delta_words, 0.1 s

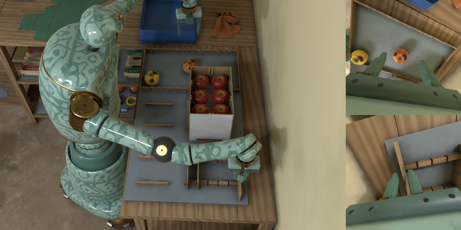R 230 1369 768, -1 100 0, -100 -1 5, 24. L 48 1246 1465, 0 100 -1, 99 0 12, 76. Base. Camera 1454, -2 79 62, 100 2 0

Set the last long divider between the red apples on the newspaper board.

R right 0 tipaway 0 close 24 B500500500
